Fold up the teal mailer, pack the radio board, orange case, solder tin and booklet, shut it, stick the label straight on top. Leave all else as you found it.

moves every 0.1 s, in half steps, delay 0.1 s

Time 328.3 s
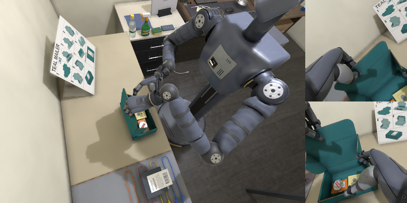C563 R509693348495564423400500507095t515492624i521603624m504601625r488602622l473600605e549687460 L491669318476597496596524514000t516460623i517447625m504450625r488452620l473452609e578658268

R481476570508482499500
R482470560508490499500
R487470546
R492480525 Lt500478490i500515494
hold
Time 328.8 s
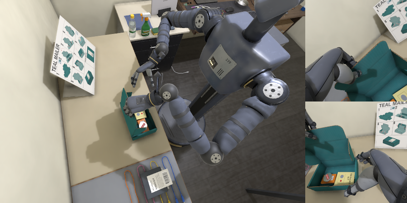C563 R506687366507570429400500491094t515492624i521601626m504601625r488602622l473600605e542664482 L491669319476597496596524514000t516460623i519447625m504450625r488452620l473452609e578658268

hold
hold
R474510496504480499500t500504500i500497500m500495500r500497500l500497502 Lt501474487i501518492m500508496r501501500
R447518492505460497500t500505500i500496500r500496500 Lt502469484i501521490m501509495r501502499
R435516492505458495500r500496500 Lt502469483
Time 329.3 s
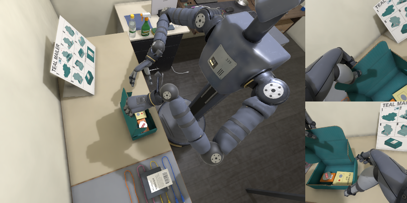C563 R501689366518571432403502476087t515496625i521598626m504598625r488599622l473598606e537657482 L492669319476597496596524514000t517460623i522447626m504450625r488452620l473452609e578658268

R436514494505460495500t500503501i499500500r500497500 Lt501467482i497521490m501510494
R440514495505460497500t500501500i500501500r500500499l500502499 Lm500511494
R442512493503460496500t500504500i500499500m500499500r500499500l499500500
R441514491503458496500t500511501i500495501m500497501 L502502500499494506500m502509495
R439514490505454497500t501518501i500491501m500494500l500499501 L500502500495484519500
